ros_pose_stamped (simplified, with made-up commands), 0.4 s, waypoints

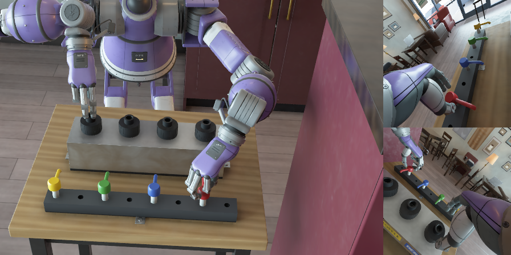R 484 -134 1008, 0 0 -100, 100 6 0, 70, tips 15 4 124, 24 89 125, 6 89 125, -10 40 66. L 699 140 912, 0 0 -100, -63 78 0, 36, tips 15 -22 124, 23 -73 125, 7 -73 125, -10 -40 66. Base. Camera 1550 -22 1789, -77 11 -63, 10 99 5
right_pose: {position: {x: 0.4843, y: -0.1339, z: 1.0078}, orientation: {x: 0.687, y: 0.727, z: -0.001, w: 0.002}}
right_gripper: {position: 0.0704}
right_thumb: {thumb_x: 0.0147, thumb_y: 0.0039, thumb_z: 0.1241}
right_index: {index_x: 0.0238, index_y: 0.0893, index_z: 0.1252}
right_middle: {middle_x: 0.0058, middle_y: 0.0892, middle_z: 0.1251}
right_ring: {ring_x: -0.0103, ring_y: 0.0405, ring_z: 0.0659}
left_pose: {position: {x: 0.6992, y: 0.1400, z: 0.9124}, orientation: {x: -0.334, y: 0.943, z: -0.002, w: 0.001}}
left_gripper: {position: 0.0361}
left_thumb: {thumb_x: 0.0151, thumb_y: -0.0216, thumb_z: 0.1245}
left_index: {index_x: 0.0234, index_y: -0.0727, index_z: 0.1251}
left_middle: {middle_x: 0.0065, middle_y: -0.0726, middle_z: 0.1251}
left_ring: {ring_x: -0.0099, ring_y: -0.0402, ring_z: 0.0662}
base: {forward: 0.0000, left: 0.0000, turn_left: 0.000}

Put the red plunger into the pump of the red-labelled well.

right_pose: {position: {x: 0.4842, y: -0.1339, z: 1.0079}, orientation: {x: 0.687, y: 0.727, z: -0.001, w: 0.002}}
right_gripper: {position: 0.0708}
right_thumb: {thumb_x: 0.0148, thumb_y: 0.0040, thumb_z: 0.1241}
right_index: {index_x: 0.0238, index_y: 0.0892, index_z: 0.1251}
right_middle: {middle_x: 0.0058, middle_y: 0.0894, middle_z: 0.1251}
right_ring: {ring_x: -0.0103, ring_y: 0.0405, ring_z: 0.0660}
left_pose: {position: {x: 0.6989, y: 0.1398, z: 0.9017}, orientation: {x: -0.334, y: 0.943, z: -0.002, w: 0.001}}
left_gripper: {position: 0.0101}
left_thumb: {thumb_x: 0.0156, thumb_y: -0.0337, thumb_z: 0.1228}
left_index: {index_x: 0.0231, index_y: -0.0662, index_z: 0.1243}
left_middle: {middle_x: 0.0066, middle_y: -0.0648, middle_z: 0.1240}
left_ring: {ring_x: -0.0099, ring_y: -0.0402, ring_z: 0.0642}
base: {forward: -0.0001, left: 0.0000, turn_left: 0.000}
